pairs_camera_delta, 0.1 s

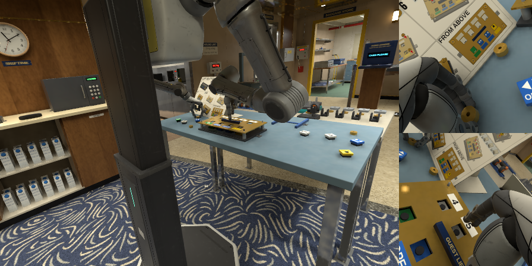R 163 -98 1023, 9 94 32, 25 -34 91, 100, tips 9 -8 133, 25 108 136, 7 110 135, -11 44 71. L -11 -120 1354, 9 94 33, -97 15 -17, 17, tips 16 -32 133, 26 -65 135, 8 -65 134, -11 -46 60. Base. Camera 1196, -9 -94 -33

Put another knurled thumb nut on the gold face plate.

R: position x=+21 y=-6 z=-11 rotation rx=+0.0 ry=+1.5 rz=+0.5 grip=-14 thumb thumb_x=+2 thumb_y=+10 thumb_z=+1 index index_x=+1 index_y=-4 index_z=-1 middle middle_x=+0 middle_y=-10 middle_z=+0 ring ring_x=+0 ring_y=+0 ring_z=-1 | L: position x=-2 y=-28 z=-14 rotation rx=-0.1 ry=-1.2 rz=-0.4 grip=-15 thumb thumb_x=-6 thumb_y=-19 thumb_z=-7 index index_x=-2 index_y=+11 index_z=-4 middle middle_x=+0 middle_y=+7 middle_z=-2 ring ring_x=+0 ring_y=+0 ring_z=+0 | base forward=+0 left=+0 turn_left=+0.0
